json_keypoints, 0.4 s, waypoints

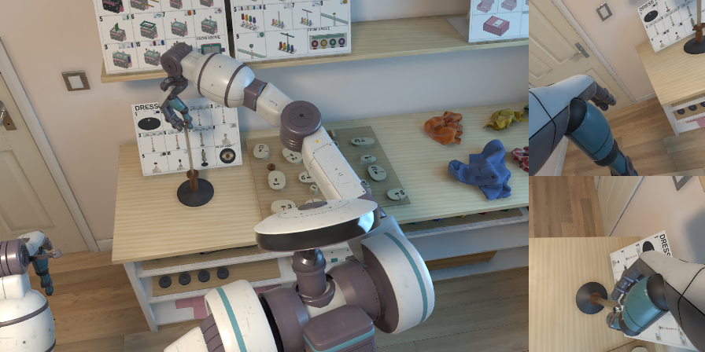R 885 101 1156, -36 -29 -89, 71 54 -46, 24, tips 22 36 153, 30 80 154, 6 80 155. L 503 597 1106, 0 0 -100, -100 0 0, 119, tips 22 14 152, 30 -130 154, 6 -130 154. Base. Camera -305 301 2150, 63 -27 -73, -38 -92 1
{"right": {"points": [928.3, 136.2, 1262.5, 870.0, 89.5, 1166.1, 901.0, 113.2, 1145.9], "thumb": [21.7, 35.7, 153.3], "index": [29.7, 79.9, 154.4], "middle": [5.9, 80.1, 154.6]}, "left": {"points": [502.9, 596.9, 1225.8, 433.5, 596.8, 1105.7, 572.5, 596.6, 1105.9], "thumb": [21.5, 13.7, 151.9], "index": [29.9, -129.7, 153.6], "middle": [5.8, -130.2, 154.5]}, "base": [0.0, 0.0, 0.000]}

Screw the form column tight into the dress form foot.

{"right": {"points": [908.6, 153.9, 1261.6, 876.6, 86.3, 1165.2, 893.7, 120.9, 1145.1], "thumb": [21.8, 36.0, 153.3], "index": [29.8, 79.9, 154.4], "middle": [5.9, 79.5, 154.8]}, "left": {"points": [502.7, 597.1, 1225.8, 433.4, 596.9, 1105.7, 572.4, 596.7, 1105.9]}}
